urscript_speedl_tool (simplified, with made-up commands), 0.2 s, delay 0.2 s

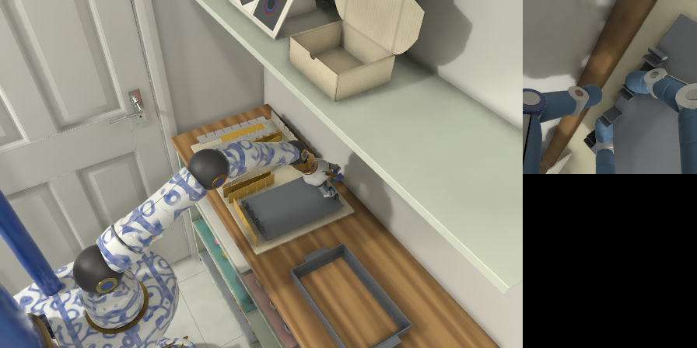R 210 1071 993, 51 82 28, -73 58 -36, 34, tips 0 -16 141, 27 8 145, -28 9 145. Base. Camera 1126, -1 72 70, 100 1 0

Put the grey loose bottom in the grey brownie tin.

speedl(in_tool([0.001, -0.006, -0.015, 0.06, -0.02, 0.01]), a=5)
rq_move(222)
set_thumb([0.000, 0.000, 0.000])
set_index([0.000, 0.000, 0.000])
set_middle([0.000, 0.000, 0.000])
set_base([0.000, 0.000, 0.00])
